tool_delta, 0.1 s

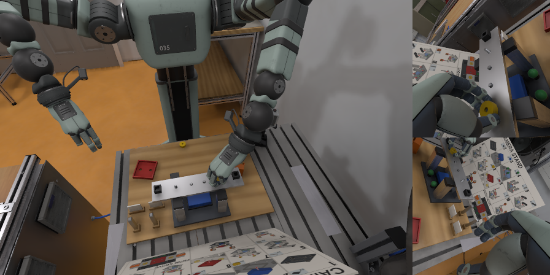R -304 413 353, -1 100 0, 67 1 -74, 44, tips 12 11 105, 20 68 106, 6 68 105, -8 34 55. L 35 501 293, 0 100 0, 74 0 67, 14, tips 16 -27 104, 21 -54 105, 4 -52 104, -8 -36 47. Base. Camera 635, 0 75 66, 100 0 0

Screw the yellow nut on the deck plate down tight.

R500499500500500500501t500500500i500500500m500500500r500500500 L501500500500500507486t494477490i497513496m500509496r500500500 B500500500
